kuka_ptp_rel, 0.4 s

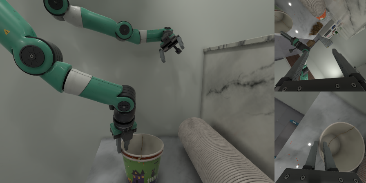R joints -22 32 37 -152 72 -117, 326 47 159, -17 41 -89, 79 60 12, 18. L joints 25 65 31 -117 109 48, 505 204 515, 11 -88 -46, 80 -20 56, 80. Torso joints 436. Base. Camera 486 -466 473, -19 97 -18, 98 19 -1

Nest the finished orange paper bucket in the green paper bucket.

R: PTP_REL {A1 1.87, A2 -4.41, A3 16.69, A4 -1.39, A5 11.73, A6 4.14}
R: GRIP(57.6)
L: PTP_REL {A1 0.00, A2 -0.03, A3 0.05, A4 0.01, A5 0.01, A6 0.03}
